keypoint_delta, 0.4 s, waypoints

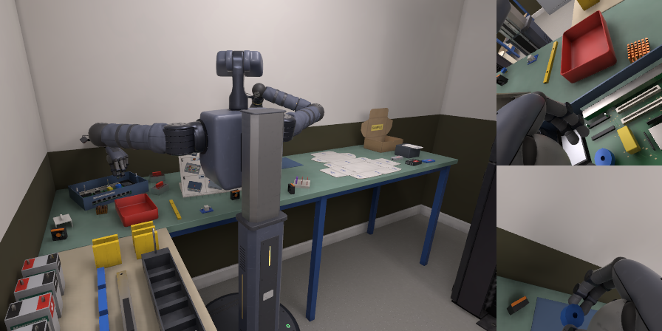R 28 278 1633, 0 100 0, -14 0 99, 18, tips 15 30 124, 23 64 125, 6 62 125, -10 43 56, -22 42 51. L -615 458 1267, 0 100 0, -79 0 62, 30, tips 16 -24 125, 24 -70 125, 6 -69 126, -10 -40 66, -21 -39 59. Base. Camera 547, 0 31 95, 100 -1 0

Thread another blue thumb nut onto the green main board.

R493476503497500513504500485t501513496i499494498m500495498r500500500l500500500 L500500500497501502504501496t501500499i500499500m500500500r500499499l500500500 B500500501
